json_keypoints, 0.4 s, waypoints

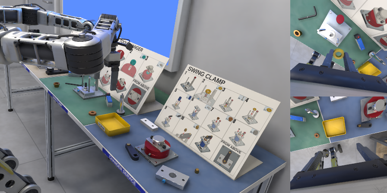R 385 -305 219, 0 0 -100, -13 -99 0, 110. L 516 -12 148, 0 0 -100, 28 -96 0, 33. Base. Camera -182 -1021 567, 68 61 -40, 70 -70 12
{"right": {"points": [385.1, -305.0, 338.7, 393.8, -240.5, 218.8, 376.8, -369.4, 218.7]}, "left": {"points": [516.0, -12.0, 267.9, 523.9, -37.0, 147.9, 509.0, 13.6, 147.9]}, "base": [0.0, 0.0, 0.000]}

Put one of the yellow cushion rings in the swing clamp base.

{"right": {"points": [385.4, -305.1, 338.8, 394.1, -240.7, 218.8, 377.1, -369.6, 218.8]}, "left": {"points": [537.2, 39.0, 234.1, 545.8, 19.1, 114.1, 529.2, 58.5, 114.0]}}
